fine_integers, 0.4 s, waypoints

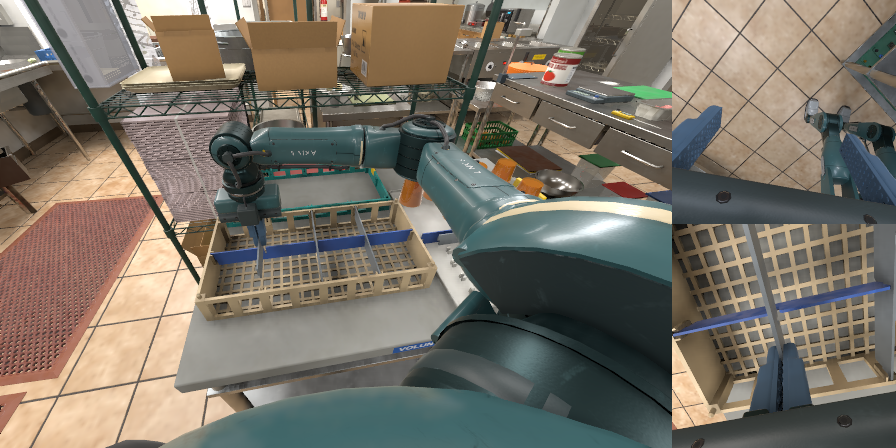R 492 -174 129, 0 0 -100, -49 -87 0, 2. L 375 433 257, 0 0 -100, 0 -100 0, 110. Base. Head -40 42. Camera 94 -53 517, 57 -48 -67, -64 -77 0
49180,-17446,12893,-30341,8010,52,195,37451,43288,25667,31409,17,7,11000,0,0,0,-6933,7318

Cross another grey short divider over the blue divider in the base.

49306,-17296,12193,-30275,8115,37,0,37429,43300,25677,31407,20,6,11000,-11,-26,-3,-6931,7318
